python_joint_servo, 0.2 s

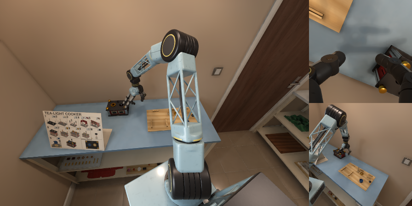R joints 27 43 32 97 -29 49 -75, 755 -56 1035, -1 0 -100, -5 100 0, 55, tips 0 -40 175, 30 125 157, 0 39 178, -30 122 159. Torso joints 605. Base. Camera 13 165 1760, 63 -33 -70, -46 -89 0
arm.servo_j([0.472, 0.746, 0.560, 1.692, -0.503, 0.860, -1.315])
arm.gripper.move(0.055)
arm.move_thumb(0.000, -0.040, 0.175)
arm.move_index(0.030, 0.125, 0.157)
arm.move_middle(0.000, 0.039, 0.178)
arm.move_ring(-0.030, 0.122, 0.159)
torso.move(0.605)
base.move(0.000, 0.000, 0.000)

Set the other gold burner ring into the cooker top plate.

arm.servo_j([0.594, 0.708, 0.582, 1.774, -0.516, 0.827, -1.469])
arm.gripper.move(0.056)
arm.move_index(0.030, 0.125, 0.156)
arm.move_middle(0.000, 0.038, 0.178)
arm.move_ring(-0.030, 0.125, 0.157)
